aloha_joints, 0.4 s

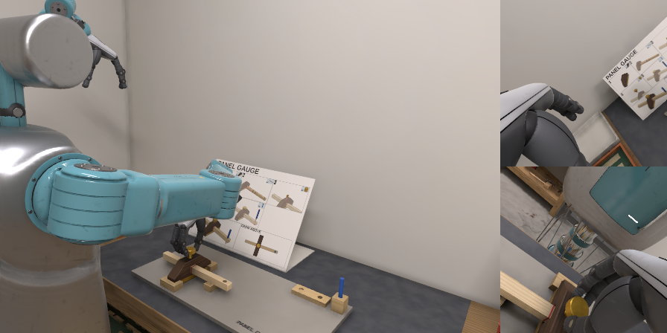R joints 83 -2 -85 47 109 -106 -121, 449 -16 100, 0 0 -100, -99 13 0, 22, tips 15 28 124, 23 65 125, 6 65 125. L joints 136 55 -71 96 95 -111 42, 407 303 534, 0 0 -100, -100 0 0, 96, tips 15 12 123, 21 -106 124, 4 -106 125. Torso joints 345. Base. Camera -184 -694 553, 77 59 -23, 61 -79 4
[2.381, 0.957, -1.245, 1.676, 1.655, -1.943, 0.741, 1.00, 0.015, 0.012, 0.123, 0.021, -0.106, 0.124, 0.004, -0.106, 0.125, 1.457, -0.031, -1.492, 0.812, 1.904, -1.844, -2.109, 0.23, 0.015, 0.028, 0.124, 0.023, 0.065, 0.125, 0.006, 0.065, 0.125, 0.345, 0.000, 0.000, 0.000]

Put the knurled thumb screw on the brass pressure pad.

[2.380, 0.957, -1.246, 1.676, 1.654, -1.942, 0.741, 1.00, 0.015, 0.012, 0.123, 0.021, -0.106, 0.124, 0.004, -0.106, 0.125, 1.467, -0.019, -1.528, 0.821, 1.946, -1.810, -2.087, 0.07, 0.016, 0.044, 0.120, 0.022, 0.057, 0.123, 0.006, 0.059, 0.123, 0.345, 0.000, 0.000, 0.000]
